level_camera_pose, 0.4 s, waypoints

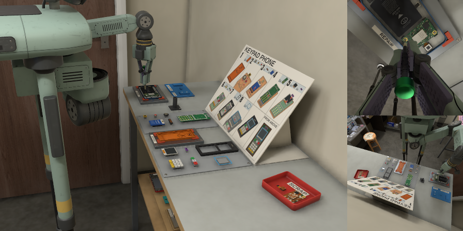R -109 484 1399, 0 100 0, 90 0 -43, 6. Base. Camera 1420, 1 42 91, 100 -3 0
R473621600500600500590500457006 B500500500

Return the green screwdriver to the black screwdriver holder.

R475621600500600500587500550000
